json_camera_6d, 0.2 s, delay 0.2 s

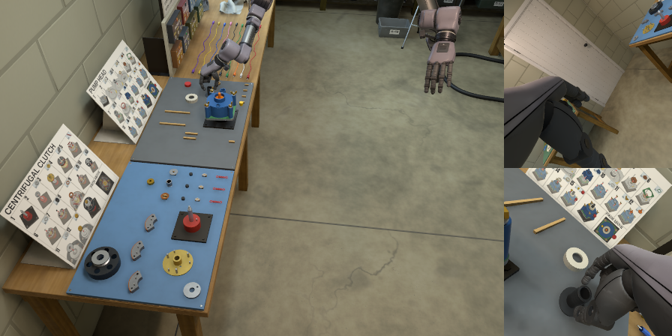R -205 -390 2054, 0 71 70, -100 -1 1, 21, tips 15 22 124, 23 71 125, 5 44 74, -11 40 66, -27 37 59. L 611 -281 1432, 11 89 44, 52 -43 74, 96, tips 15 12 123, 26 -105 124, 5 -106 125, -16 -106 122, -40 -102 103. Base. Camera 1213, 0 -71 -70
{"right": {"position": [-0.205, -0.390, 2.054], "rotation": [-0.010, 0.701, -0.713, -1.000, -0.007, 0.008], "gripper": 0.021, "thumb": [0.015, 0.022, 0.124], "index": [0.023, 0.071, 0.125], "middle": [0.005, 0.044, 0.074], "ring": [-0.011, 0.040, 0.066], "little": [-0.027, 0.037, 0.059]}, "left": {"position": [0.611, -0.281, 1.432], "rotation": [-0.849, -0.144, 0.508, 0.516, -0.430, 0.740], "gripper": 0.096, "thumb": [0.015, 0.012, 0.123], "index": [0.026, -0.105, 0.124], "middle": [0.005, -0.106, 0.125], "ring": [-0.016, -0.106, 0.122], "little": [-0.040, -0.102, 0.103]}, "base": [0.000, 0.000, 0.000]}

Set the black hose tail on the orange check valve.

{"right": {"position": [-0.205, -0.389, 2.054], "rotation": [-0.011, 0.701, -0.713, -1.000, -0.008, 0.008], "gripper": 0.019, "thumb": [0.015, 0.025, 0.124], "index": [0.023, 0.071, 0.125], "middle": [0.005, 0.044, 0.073], "ring": [-0.011, 0.040, 0.065], "little": [-0.027, 0.038, 0.059]}, "left": {"position": [0.611, -0.281, 1.432], "rotation": [-0.849, -0.145, 0.508, 0.516, -0.430, 0.740], "gripper": 0.096, "thumb": [0.015, 0.012, 0.123], "index": [0.026, -0.105, 0.124], "middle": [0.005, -0.106, 0.125], "ring": [-0.016, -0.106, 0.122], "little": [-0.040, -0.102, 0.103]}, "base": [0.000, 0.000, 0.000]}
